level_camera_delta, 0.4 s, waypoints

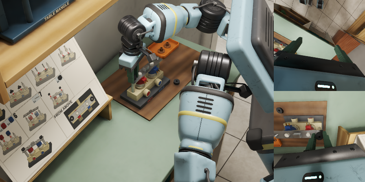R -19 972 1034, 1 100 0, -45 0 -89, 24. L 169 809 670, 0 100 0, -26 0 -97, 110. Base. Camera 1110, 0 71 70, 100 1 0

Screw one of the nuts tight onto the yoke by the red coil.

R500500501501604500495 L500500500 B500500500
